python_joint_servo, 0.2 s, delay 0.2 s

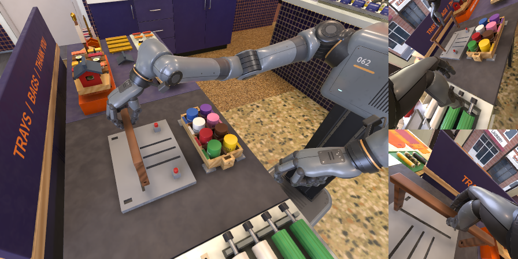R joints 62 37 -18 52 32 -69 19, 798 -383 202, 9 -2 -100, 98 -19 10, 18, tips 16 29 123, 25 63 124, 6 63 124, -13 42 56. L joints 102 73 -96 129 79 -40 38, 519 40 191, 0 0 -100, -68 73 0, 68, tips 16 -4 124, 27 -88 125, 6 -89 124, -13 -40 66. Torso joints 645. Base. Camera 871 83 620, -40 -56 -73, -82 57 1
right.servo_j([1.083, 0.652, -0.311, 0.916, 0.557, -1.211, 0.329])
right.gripper.move(0.018)
right.move_thumb(0.016, 0.029, 0.123)
right.move_index(0.025, 0.063, 0.124)
right.move_middle(0.006, 0.063, 0.124)
right.move_ring(-0.013, 0.042, 0.056)
left.servo_j([1.773, 1.273, -1.679, 2.248, 1.387, -0.697, 0.662])
left.gripper.move(0.068)
left.move_thumb(0.016, -0.004, 0.124)
left.move_index(0.027, -0.088, 0.125)
left.move_middle(0.006, -0.089, 0.124)
left.move_ring(-0.013, -0.040, 0.066)
torso.move(0.645)
base.move(0.000, 0.000, 0.000)

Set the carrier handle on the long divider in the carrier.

right.servo_j([0.824, 0.732, -0.177, 1.471, 0.534, -1.493, 0.457])
right.gripper.move(0.003)
right.move_thumb(0.021, 0.060, 0.111)
right.move_index(0.024, 0.048, 0.119)
right.move_middle(0.006, 0.048, 0.118)
left.servo_j([1.773, 1.275, -1.679, 2.251, 1.386, -0.697, 0.662])
left.move_index(0.027, -0.089, 0.125)
